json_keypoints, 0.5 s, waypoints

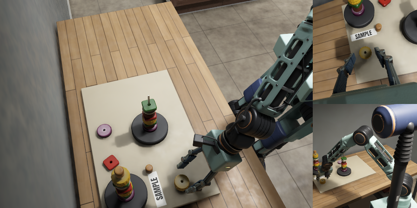R 535 379 71, 49 8 -87, 18 -98 0, 66. Base. Camera 660 650 844, -6 -57 -82, -99 11 0
{"arm": {"points": [475.8, 369.5, 174.8, 527.2, 422.0, 70.5, 542.4, 337.0, 70.9]}, "base": [0.0, 0.0, 0.000]}

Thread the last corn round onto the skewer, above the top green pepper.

{"arm": {"points": [489.7, 371.7, 143.3, 541.2, 424.3, 39.1, 556.3, 339.3, 39.5]}, "base": [-0.2, -0.2, 0.000]}
